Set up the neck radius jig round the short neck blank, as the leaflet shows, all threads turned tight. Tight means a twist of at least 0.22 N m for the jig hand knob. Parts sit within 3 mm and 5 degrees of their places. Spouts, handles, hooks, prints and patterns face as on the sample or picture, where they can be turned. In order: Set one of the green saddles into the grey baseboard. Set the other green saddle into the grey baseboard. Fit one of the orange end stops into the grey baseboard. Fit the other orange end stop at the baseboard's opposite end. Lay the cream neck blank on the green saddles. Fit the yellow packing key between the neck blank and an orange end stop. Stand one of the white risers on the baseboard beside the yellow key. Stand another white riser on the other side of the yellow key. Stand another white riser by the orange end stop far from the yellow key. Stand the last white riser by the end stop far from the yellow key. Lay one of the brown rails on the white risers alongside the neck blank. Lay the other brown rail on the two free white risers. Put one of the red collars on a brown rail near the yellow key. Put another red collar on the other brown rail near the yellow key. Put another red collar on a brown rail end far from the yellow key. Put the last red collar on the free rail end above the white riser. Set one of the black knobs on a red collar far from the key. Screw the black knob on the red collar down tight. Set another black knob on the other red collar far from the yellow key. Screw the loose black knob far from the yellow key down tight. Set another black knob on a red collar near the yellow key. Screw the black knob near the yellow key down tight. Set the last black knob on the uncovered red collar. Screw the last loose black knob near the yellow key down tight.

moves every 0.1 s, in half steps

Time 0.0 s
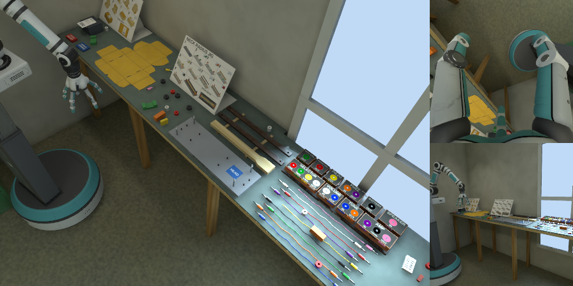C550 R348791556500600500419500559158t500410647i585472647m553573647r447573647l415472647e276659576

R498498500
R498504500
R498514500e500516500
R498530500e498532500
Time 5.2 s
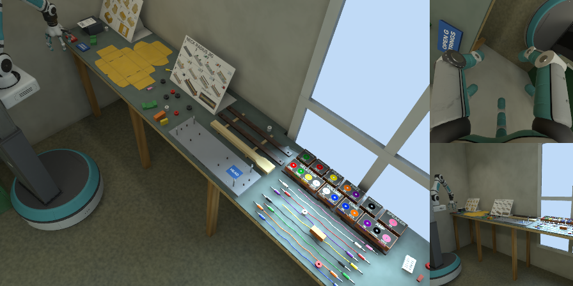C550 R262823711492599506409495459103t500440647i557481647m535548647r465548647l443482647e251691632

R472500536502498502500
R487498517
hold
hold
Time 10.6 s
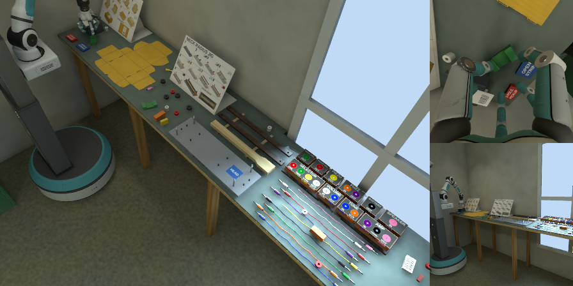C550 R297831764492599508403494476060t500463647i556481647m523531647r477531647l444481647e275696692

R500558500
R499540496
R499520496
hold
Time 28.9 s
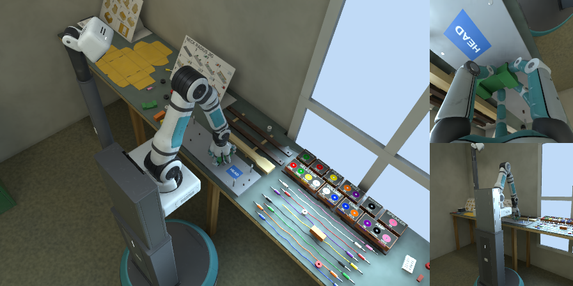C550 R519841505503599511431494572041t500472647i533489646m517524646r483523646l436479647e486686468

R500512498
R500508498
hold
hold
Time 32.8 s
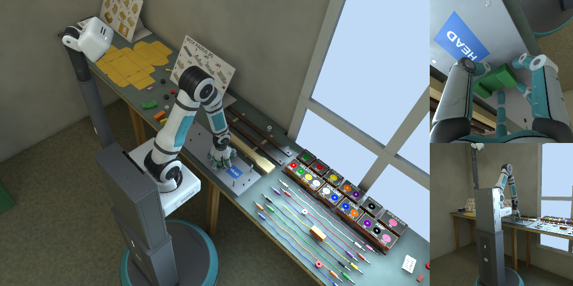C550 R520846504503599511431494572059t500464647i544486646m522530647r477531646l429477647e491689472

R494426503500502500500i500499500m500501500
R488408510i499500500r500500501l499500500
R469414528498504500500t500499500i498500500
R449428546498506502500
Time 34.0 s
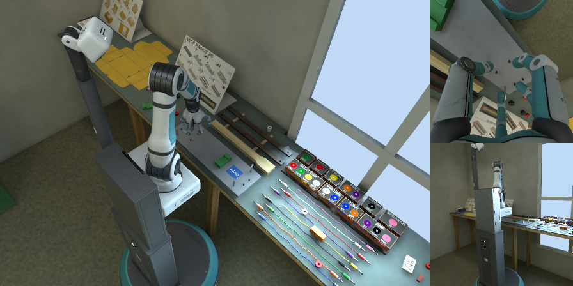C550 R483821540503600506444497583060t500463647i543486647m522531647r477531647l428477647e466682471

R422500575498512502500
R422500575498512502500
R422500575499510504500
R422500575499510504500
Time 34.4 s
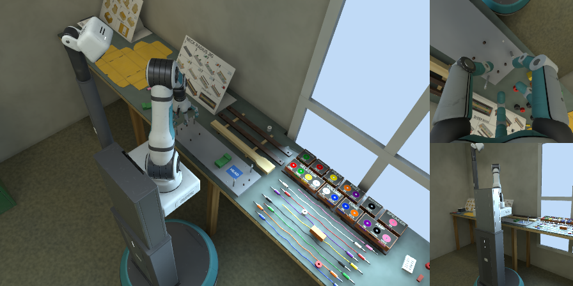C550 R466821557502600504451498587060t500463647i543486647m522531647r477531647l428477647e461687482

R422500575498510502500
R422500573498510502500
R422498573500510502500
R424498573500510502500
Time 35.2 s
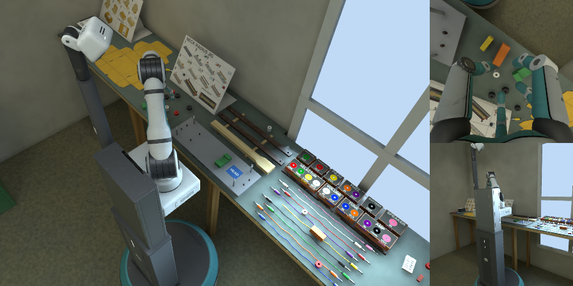C550 R431822592500600500464500593060t500463647i543486647m522531647r477531647l428477647e447706506

R427520568
R434540563
R449564546502502500500
R469578528
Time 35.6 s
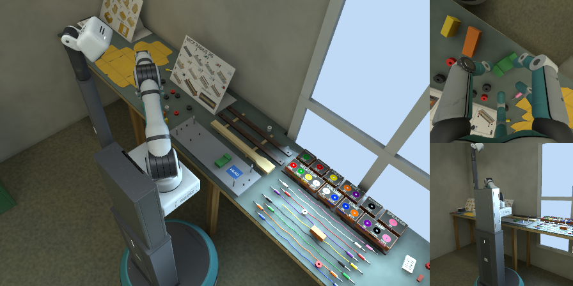C550 R417831606501600499467501594060t500463647i543486647m522531647r477531647l428477647e440723517

R486568513
R496546503
R500522498
hold
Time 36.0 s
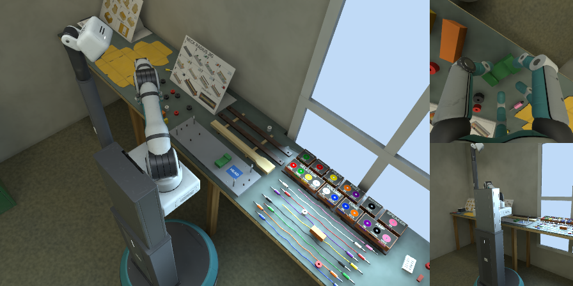C550 R415842608500600500467500594060t500463647i543486647m522531647r477531647l428477647e438731521

hold
hold
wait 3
Ri506498501l506501501
hold
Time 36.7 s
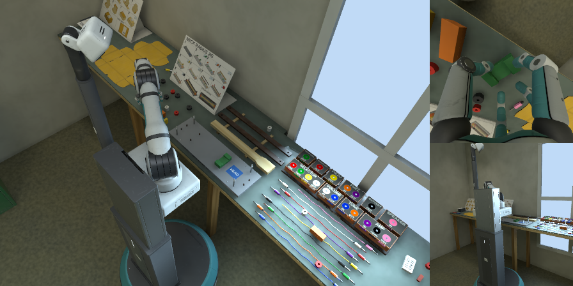C550 R415842608500600500467500594060t500463647i545485647m522531647r477531647l430477647e438731521

Rl506502501
Ri504499500l506502501
Ri504499500
Rl504501500
Ri504499500l503501500
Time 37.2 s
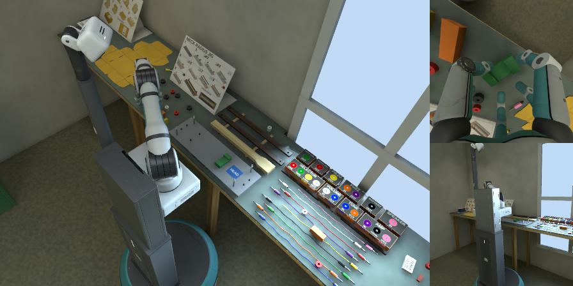C550 R415842608500600500467500594060t500463647i551483647m522531647r477531647l437480648e438731521

hold
Ri503499500l502501500
Ri503499499
Ri503499499
Rl501500499
R502500498
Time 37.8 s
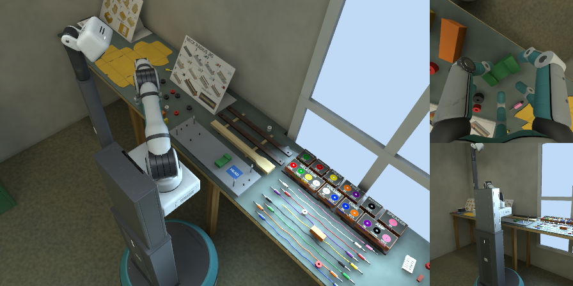C550 R415842608500600500467500594060t500463647i556482647m522531647r477531647l440481648e438731521

R502510498l501500500
R502522500l502501500
R500530498
R500532498
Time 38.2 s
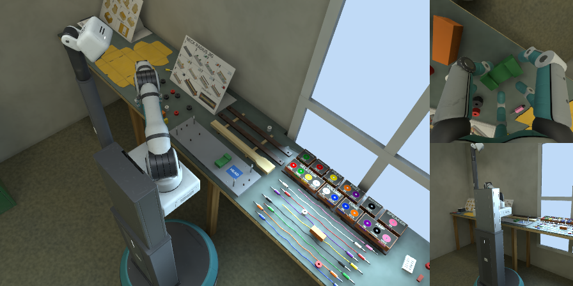C550 R415847609500600500467500594060t500463647i556482646m522531647r477531647l441481648e438734522

R500528498500498502500l501500499
R502522498l501500499
R501510496500500500500l501500499
R499502496l501500500
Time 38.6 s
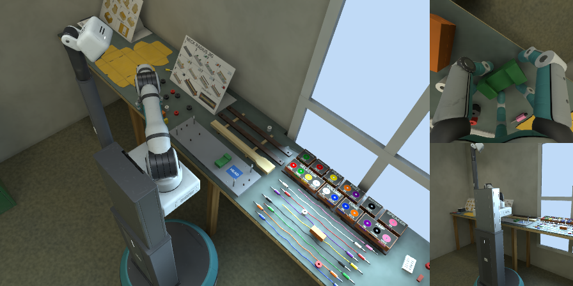C550 R415853608500600500466500594060t500463647i556482646m522531647r477531647l443481647e438737524

hold
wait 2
Rt500503500i497501500m498497500r503497500l503501500
Rt500507500i493502500m496494500r505494500l506502500
Rt500510500i490503500m494491500r506491500l509503500
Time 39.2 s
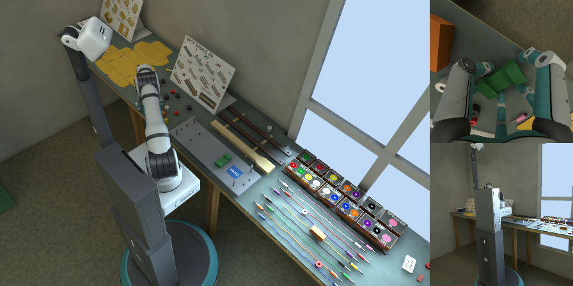C550 R415853609500600500466500594055t500466647i554483646m521529647r479529647l445482647e438737524

Rt500511500i489504500m493490500r507490500l511504500
Rt500512500i489504500m493490500r507490500l511504500
Rt500501499i498501500m499498499r502497498l502501499
Rt500504496i493502498m497494495r504493495l507502498
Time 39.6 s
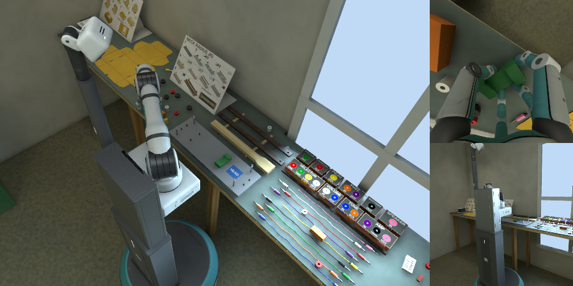C550 R415852609500600500466500594041t500472649i549485647m517524649r483524649l451484648e438737524

Rt500508495i488503497m494490493r506489493l512503497
Rt500509495i486504497m494489494r506489494l514504497
Rm495491496l513504498
Rm496491496
Rr504490496
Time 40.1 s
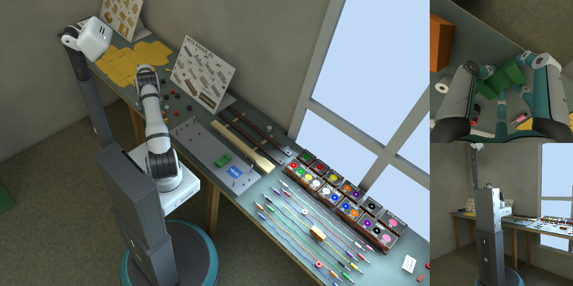C550 R415853609500600500466500594040t500472646i548484646m516523646r484523646l451484646e438737524

hold
R500486498
R500470498
R501446496
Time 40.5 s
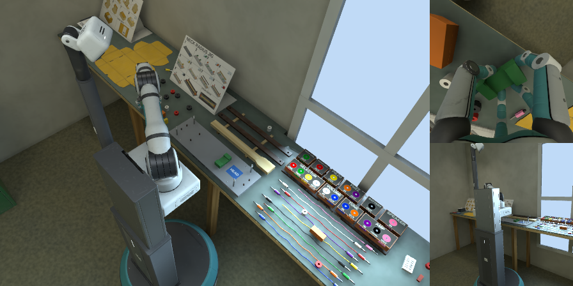C550 R415850609500600500466500594040t500472646i548484646m516523646r484523646l451484646e438735523

R503422493500498500500i487503498m497490497r503490496
R512408488500494500500
R524406477500492500500
R540416464500490500500
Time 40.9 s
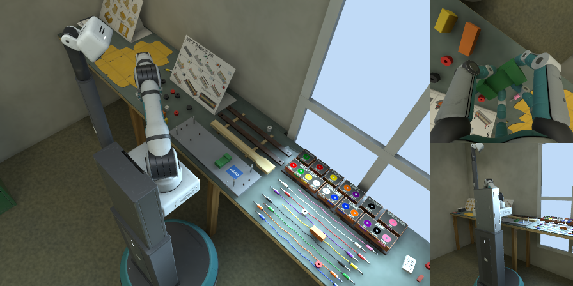C550 R419829605500600500462500592040t500472646i548484646m516523646r484523646l451484646e440722517

R556436449500488500500
R568460439500488500500
R573478434500486500500
R577490431498484498500m498490496r502489496l513503498
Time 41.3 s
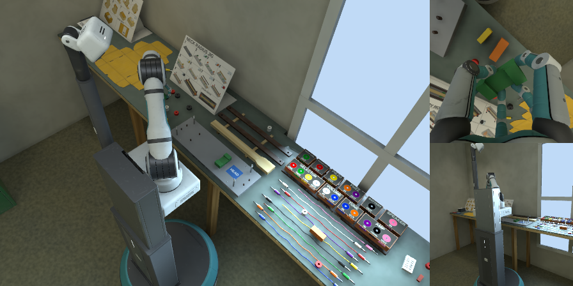C550 R434822592499600501452499588040t500472646i548484646m516523646r484523646l451484646e448706507

R579496431498484498500
R577498431500486500500
R577498431500486500500
R579498429500486498500
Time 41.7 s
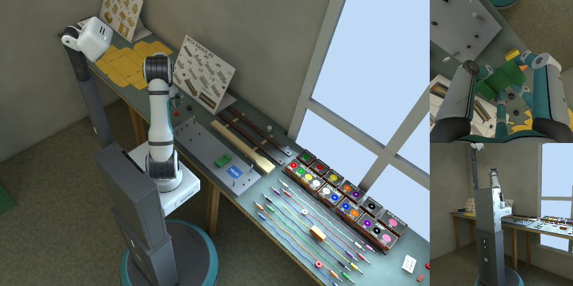C550 R451822577499600500443499582040t500471646i548484646m516522646r484522646l451483646e455697497

R579498431500486498500
R577498431500486498500
R577498431498488498500
R577500431498490500500i487504497m499491496r501490496
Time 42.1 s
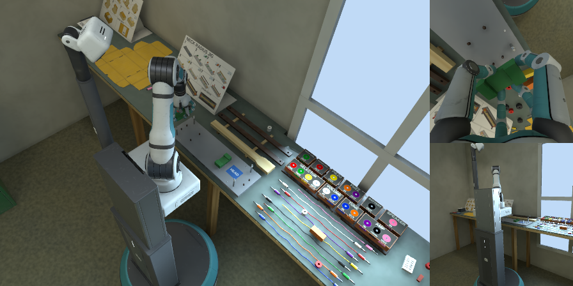C550 R469822562500600500435500576040t500471646i548484646m516522646r484522646l451483646e462690488

R577506431500492500500
R572522436500494498500
R561546444
R543562460
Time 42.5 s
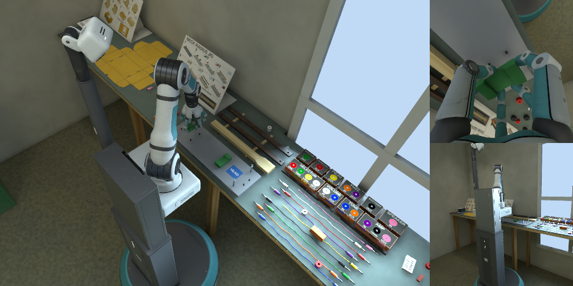C550 R483830549500600500432500573040t500471646i548484646m516522646r483522646l451483646e468688484

R523564480
R507554493m500491498r501491497
R501536496
R499522496
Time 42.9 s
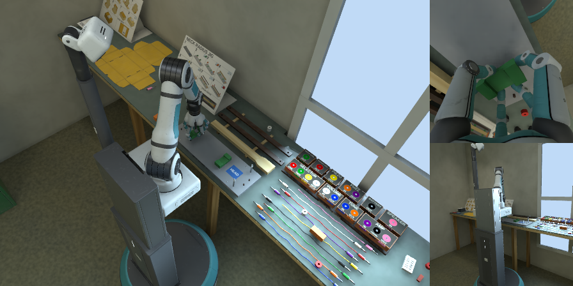C550 R485840547500600500432500573040t500471646i548484646m516523646r483523646l451483646e471693491

R499516496i486503498m500490497
R500510498
R500504498
hold
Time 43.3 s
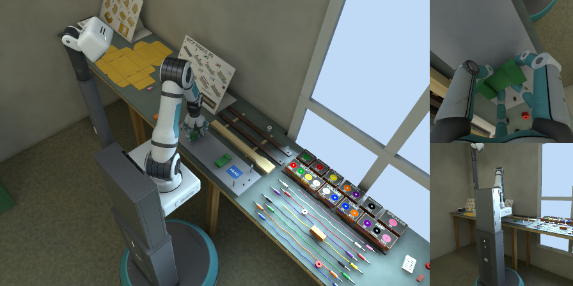C550 R485843547500600500432500573040t500471646i548484646m516522646r483523646l451483646e472695493

hold
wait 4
R500502498
R498508498
R498510498
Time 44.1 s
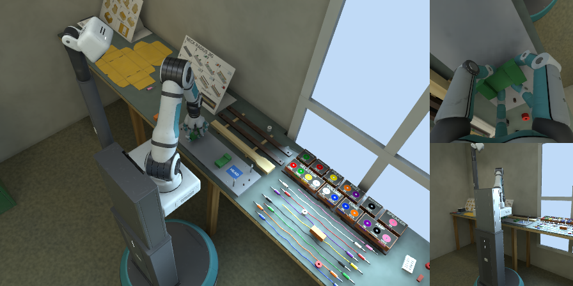C550 R485844547500600500432500573040t500471646i548484646m516522646r483523646l451483646e472695494

R498508498
R500508498
R499510496
R499514496
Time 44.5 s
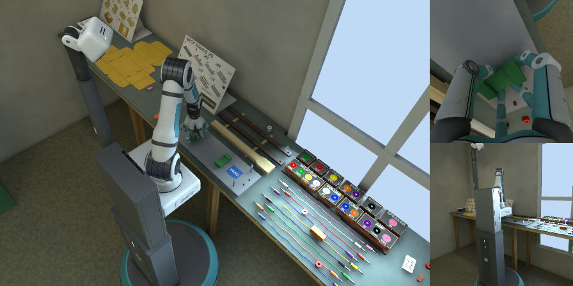C550 R485847547500600500432500573040t500471646i548484646m516522646r483523646l451483646e472697496

R500514498
R500508498i486503497m500491497r500491497l514503497
hold
hold
Rt500497499i505498500m501502499r499502499l494498500
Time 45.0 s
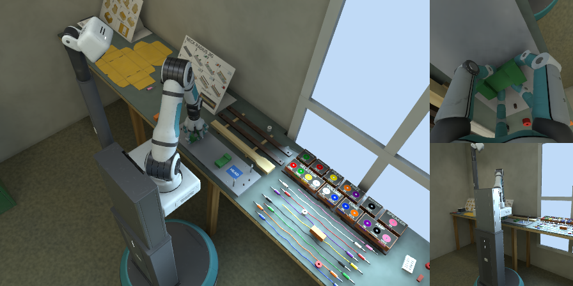C550 R485848547500600500432500573040t500471646i548484646m516522646r483523646l451483646e472698497

hold
Rt500497499i506498501
Rt500496499i506498500m502501499r498502499l495498500
Rt500496500i506499500m503502500r498503500l496499500
